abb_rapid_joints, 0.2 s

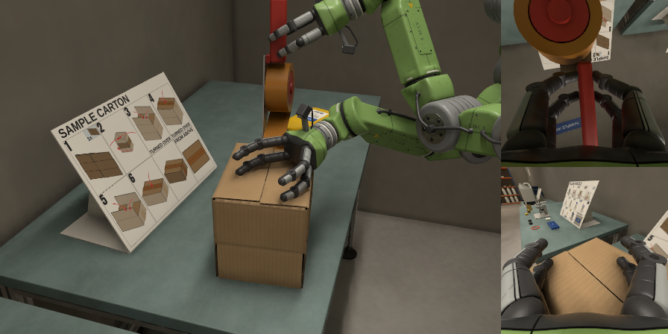R joints -20 -18 42 86 59 -49 59, 565 110 214, 63 75 -18, 76 -64 0, 109, tips 18 -63 147, 18 62 147, -18 62 147, -18 -62 147. L joints -54 27 37 81 -9 -123 -32, 564 -133 397, 87 13 -48, -1 97 24, 15, tips 19 16 146, 18 -15 143, -18 -13 144, -18 18 147. Torso joints 660. Base. Camera 452 887 651, 15 -87 -47, -99 -17 -1
T_ROB_R: MoveAbsJ [-20.3,-18.3,42.3,86.1,59.1,-49.0,59.1], vmax, fine, tool0;
T_ROB_R: g_MoveTo 109.1;
T_ROB_R: Set_thumb [18.1,-62.9,146.8];
T_ROB_R: Set_index [18.4,62.1,146.9];
T_ROB_R: Set_middle [-18.4,62.2,147.1];
T_ROB_R: Set_ring [-18.4,-61.8,146.6];
T_ROB_L: MoveAbsJ [-53.5,26.7,36.5,81.2,-9.0,-122.7,-32.0], vmax, fine, tool0;
T_ROB_L: g_MoveTo 14.9;
T_ROB_L: Set_thumb [18.7,16.0,145.8];
T_ROB_L: Set_index [18.4,-14.9,143.2];
T_ROB_L: Set_middle [-18.4,-13.3,144.4];
T_ROB_L: Set_ring [-18.4,17.8,146.8];
Set_torso [659.7];
Set_base [0.0,0.0,0.0];

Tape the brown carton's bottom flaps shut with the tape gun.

T_ROB_R: MoveAbsJ [-19.9,-18.1,41.8,85.3,60.0,-50.3,58.5], vmax, fine, tool0;
T_ROB_R: g_MoveTo 109.2;
T_ROB_R: Set_thumb [18.1,-62.9,146.9];
T_ROB_R: Set_index [18.4,62.4,146.8];
T_ROB_R: Set_middle [-18.4,72.2,144.8];
T_ROB_R: Set_ring [-18.4,-71.3,144.5];
T_ROB_L: MoveAbsJ [-51.6,25.0,38.9,84.1,-4.2,-123.7,-28.9], vmax, fine, tool0;
T_ROB_L: g_MoveTo 0.0;
T_ROB_L: Set_thumb [17.8,-13.1,129.4];
T_ROB_L: Set_index [19.4,23.1,121.2];
T_ROB_L: Set_middle [-18.4,22.5,122.6];
T_ROB_L: Set_ring [-17.4,-25.2,118.8];
